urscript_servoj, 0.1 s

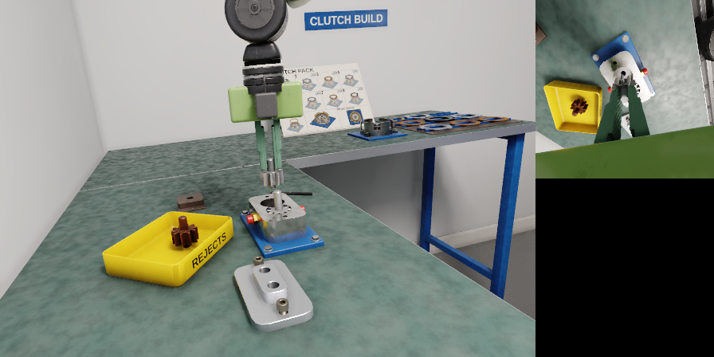R joints 0 42 87 0 51 83, 943 3 102, 0 0 -100, -99 -12 0, 12. Torso joints 595. Base. Camera 886 571 260, 11 -95 -29, -99 -9 -8
servoj([-0.0032, 0.7348, 1.5151, 0.0014, 0.8947, 1.4534])
rq_move(226)
set_torso([0.595])
set_base([0.000, 0.000, 0.0000])

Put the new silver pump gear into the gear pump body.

servoj([-0.0008, 0.7553, 1.5320, -0.0053, 0.8520, 1.4564])
rq_move(255)
